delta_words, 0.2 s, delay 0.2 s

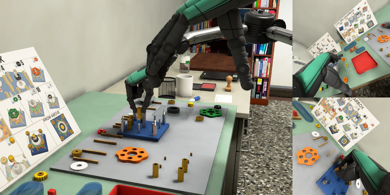R -20 308 932, 0 100 0, -100 0 2, 2, tips 15 34 125, 16 56 126, 7 45 63, -10 42 56, -22 42 51. L 74 101 435, 0 100 0, 98 0 -22, 96, tips 15 12 123, 21 -106 124, 4 -106 125, -13 -107 122, -28 -104 102. Base. Camera 408, 0 28 96, 100 -1 0

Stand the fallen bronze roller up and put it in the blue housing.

R down 9 tipaway 0 close 2t501515495i502485494m500499500r500500500l501499501 L right 0 B500500500
